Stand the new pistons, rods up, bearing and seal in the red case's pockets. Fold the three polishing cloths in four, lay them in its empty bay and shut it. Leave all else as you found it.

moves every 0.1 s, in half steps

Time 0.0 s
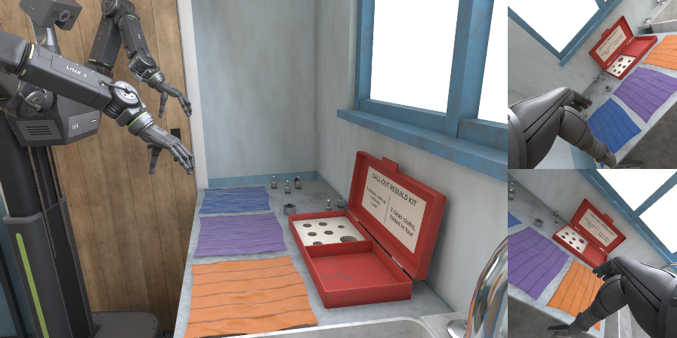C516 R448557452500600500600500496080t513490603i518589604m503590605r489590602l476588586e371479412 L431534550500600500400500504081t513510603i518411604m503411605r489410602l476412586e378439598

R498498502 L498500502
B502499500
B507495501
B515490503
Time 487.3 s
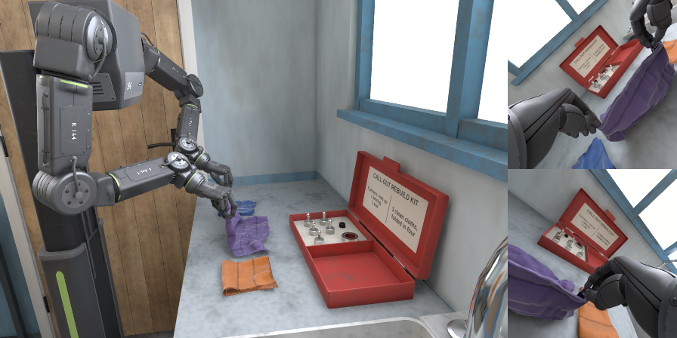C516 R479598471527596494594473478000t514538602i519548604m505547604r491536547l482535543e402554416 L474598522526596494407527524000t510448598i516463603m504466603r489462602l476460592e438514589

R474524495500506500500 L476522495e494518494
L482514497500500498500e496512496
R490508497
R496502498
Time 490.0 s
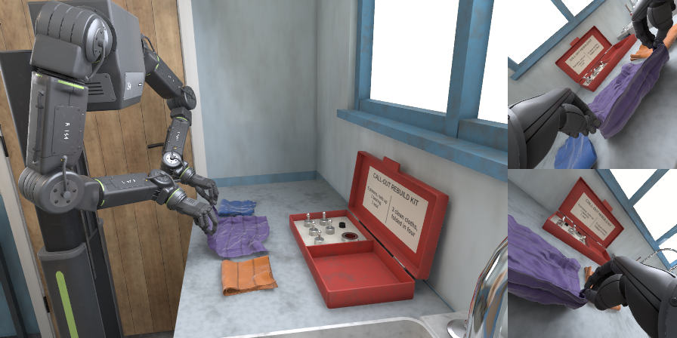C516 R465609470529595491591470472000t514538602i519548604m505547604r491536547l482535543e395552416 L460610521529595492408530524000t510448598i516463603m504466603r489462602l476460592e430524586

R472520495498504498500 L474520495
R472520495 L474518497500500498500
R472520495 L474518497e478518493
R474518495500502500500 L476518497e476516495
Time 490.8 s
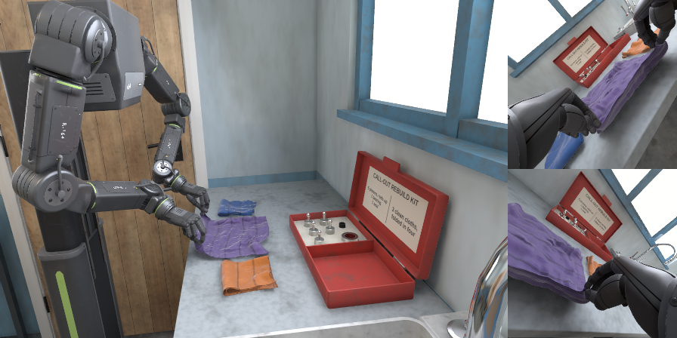C516 R456616469529595490590469470000t514538602i519548604m505547604r491536547l482535543e392551417 L453616520530595492408531524000t510448598i516463603m504466603r489462602l476460592e425530583

R482516497 L482516497
R480516497 L482516497
R480516497 L482516497
R480516497 L482516497
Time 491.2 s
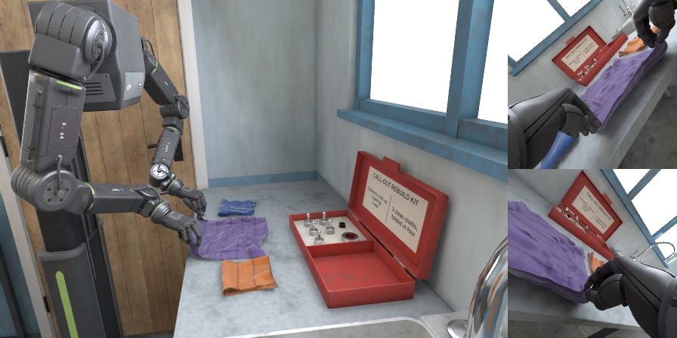C516 R453619469529595490590469470000t514538602i519548604m505547604r491536547l482535543e391551417 L449619520530595492408531524000t510448598i516463603m504466603r489462602l476460592e424532582

R482516495 L482514495
R484514497 L484512497
R488510497 L488508499
L494504498
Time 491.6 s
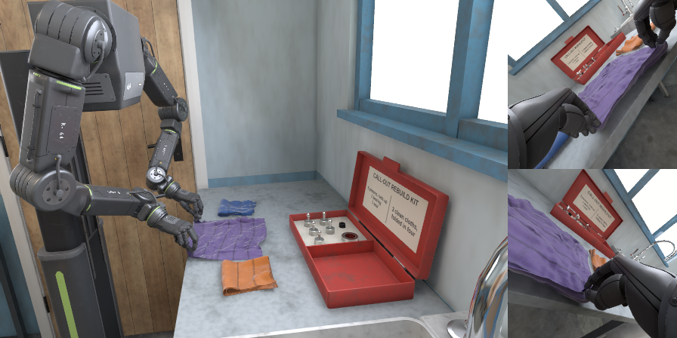C516 R450621468530595490590469470000t514538602i519548604m505547604r491536547l482535543e390551418 L447621520530595492408531524000t510448598i516463603m504466603r489462602l476460592e423533580

hold
hold
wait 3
Lt504498500i501505498m500499501r500498500l500498500
L498498500t503513504i501494501m499489502r500493500l498491501
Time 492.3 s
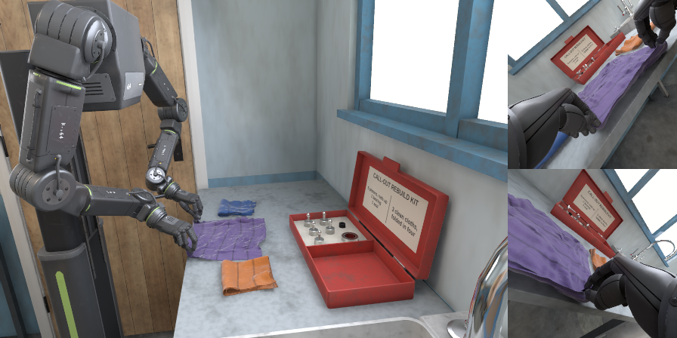C516 R450621468529595490590469470000t514538602i519548604m505547604r491536547l482535543e390551418 L447621520530595492408531524000t510448598i516463604m503466603r489461602l476459592e423533580

Lt502529506i501480503m499477503r498480501l499482501e486500505
L496498502t501534506i501478502m498474504r499479501l501479500
Lt501540507i501473502m500472505r501485500
L496500502t502545508i501470503m499472508r501493499l502494499
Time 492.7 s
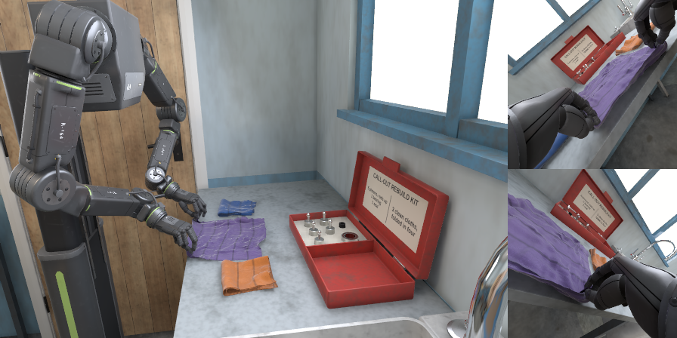C516 R450621468529595490590469470000t514538602i519548604m505547604r491536547l482535543e390551418 L446621520530595492408531524000t512450595i517461600m504463597r488442603l476440593e421533581

Lt503552508i501466505m500470509r501497499l501497499
L496500500t503555508i501462505m499476509
L496498502t502557508i501458505m499482508l500499500
L496496502t505558508i500455505m499479510
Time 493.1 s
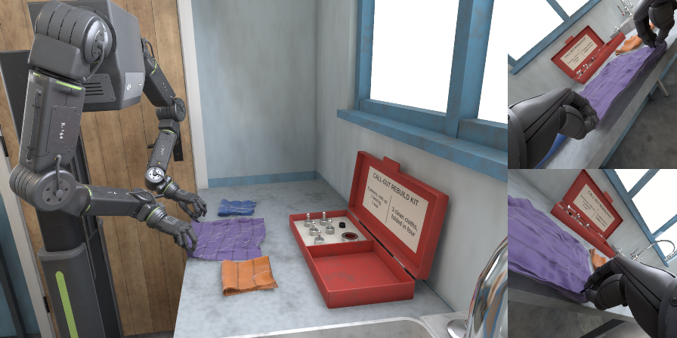C516 R450621468529595490590469470000t514538602i519548604m505547604r491536547l482535543e390551418 L446621520530595492408531524000t513452594i517461598m504459596r490437602l477435592e421533581

L496496504t508558507i500454504m499479509
L496496504t509559507i499453504
L496496504t510560507i498451504
L496496502i498450504
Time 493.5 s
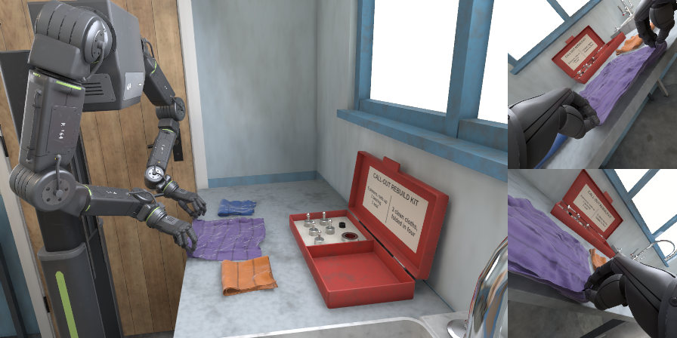C516 R450621468529595490590469470000t514538602i519548604m505547604r491536547l482535543e390551418 L445621521530595492408531524000t512451596i517461599m504458596r490437602l477435592e420533582

L494496502t508562506i497449503
L494496504t507563505i496447502
Li495447501
L496496504t507563505
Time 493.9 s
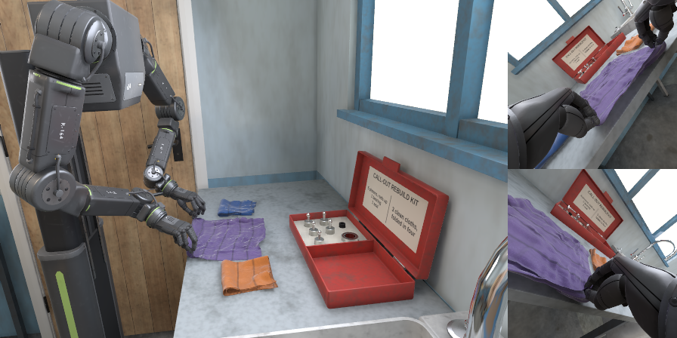C516 R450621468529595490590469470000t514538602i519548604m505547604r491536547l482535543e390551418 L444620522530595492408531524000t512451597i517461600m503458596r490437602l477435592e420532583

L496494504500496500500t506562505i495446501
L498488504500494500500m499480509
L500484504500492498500
L500480502500492500500t505562505i494446501
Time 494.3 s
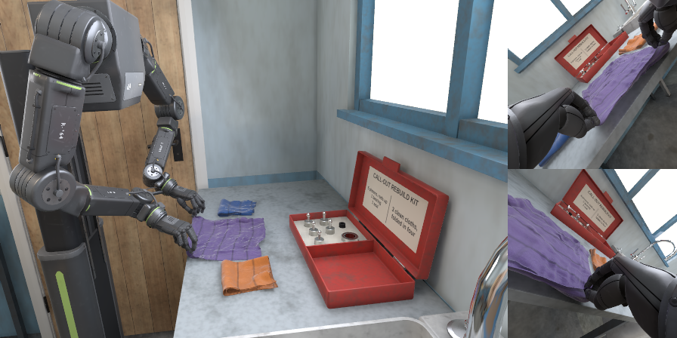C516 R450621468529595490590469470000t514538602i519548604m505547604r491536547l482535543e390551418 L444619523530595493407531521000t512452597i517461600m503458596r490437602l477435592e419531583

L500478502500490500500
L500478504500490500500t504562505e482492509
L502478504500490500500i495446500e478494509
L502478502500490500500m500480509e476494509
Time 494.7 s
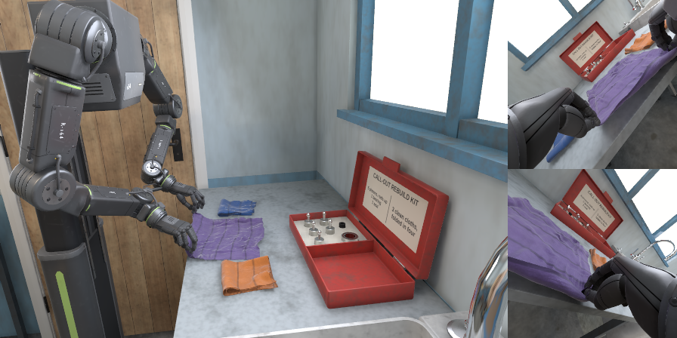C516 R450621468529595490590469470000t514538602i519548604m505547604r491536547l482535543e390551418 L444615524530595494406531516000t511452597i517461601m503458596r490437602l477435592e417530585

L502478502502490500500m498480509e478496507
L500480502502490498500t503562504m500480509e480496507
L500486502i496447500
hold
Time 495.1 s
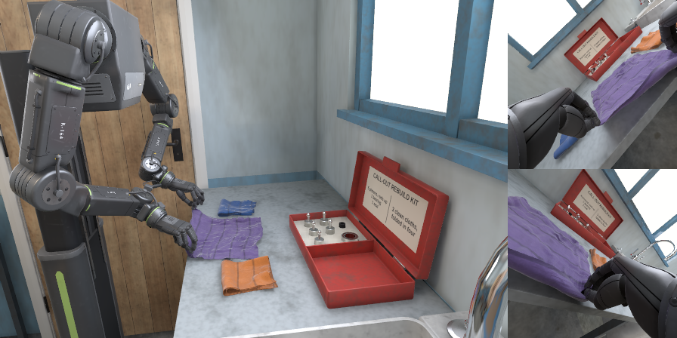C516 R450621468529595490590469470000t514538602i519548604m505547604r491536547l482535543e390551418 L444612524531595497406531511000t512452597i517461601m503458596r490437602l477435592e413529586

Lt503561505m499480509
L500498500500500500500
Lt501561505
Lt501561504
